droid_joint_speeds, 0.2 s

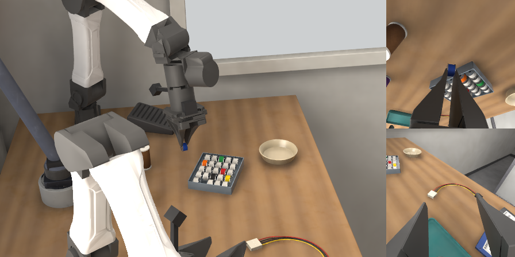R joints -63 15 133 70 17 30, 289 -380 127, 77 59 -23, 63 -69 35, 75. L joints 46 8 109 49 83 -29, 283 67 58, 7 -25 -97, 97 25 0, 11. Camera 144 -1192 859, 11 85 -52, 99 -16 -5

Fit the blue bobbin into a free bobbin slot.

[0.00, 0.00, 0.00, 0.00, 0.00, 0.00, 0.00, 0.17, 0.41, -0.67, 0.32, -0.10, -0.52, 0.90]
